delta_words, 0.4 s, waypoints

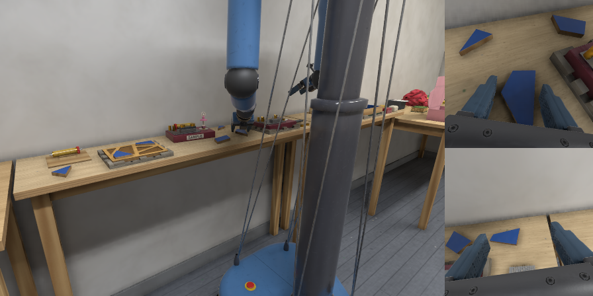R 422 154 1505, -52 57 63, 77 0 63, 94. L 88 300 1232, -5 64 76, 100 0 6, 66. Base. Camera 325, 0 31 95, 100 0 0

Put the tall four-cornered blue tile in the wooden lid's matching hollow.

R right 0 L right 0 close 25
